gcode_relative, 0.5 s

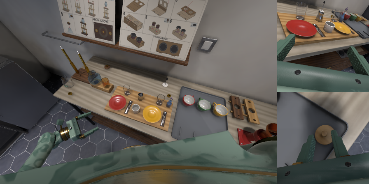R 82 -477 76, 17 -63 -76, -97 -26 0, 34. L 344 216 119, 41 -89 -19, -89 -43 12, 110. Base. Camera 88 -12 725, 56 -10 -82, -17 -98 0

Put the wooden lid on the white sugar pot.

T1 G91 G1 X6.1 Y-20.0 Z-38.2 A-0.5 B0.0 C-0.1 S34.3
